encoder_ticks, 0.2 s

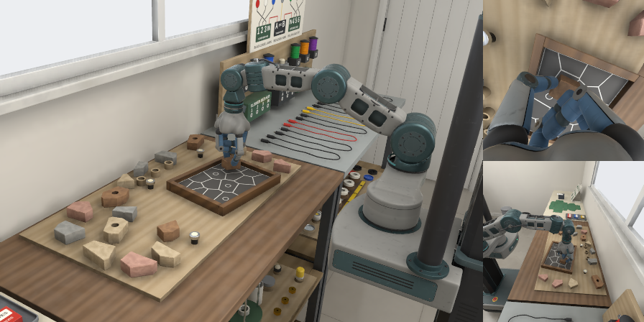R joints 88 -95 58 45 0 77 -139, 589 -105 76, 0 0 -100, -83 56 0, 31, tips 0 -26 158, -23 0 97, 0 24 159, 15 0 130. Torso joints 565. Base. Camera -81 1128 719, 41 -81 -42, -88 -48 6
3055,965,2704,2564,2048,2924,463,31,0,-26,158,-23,0,97,0,24,159,15,0,130,565,0,0,2048

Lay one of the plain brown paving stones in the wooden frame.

3056,964,2709,2567,2048,2917,463,16,0,-16,154,-23,0,99,0,6,150,17,0,127,565,0,0,2048
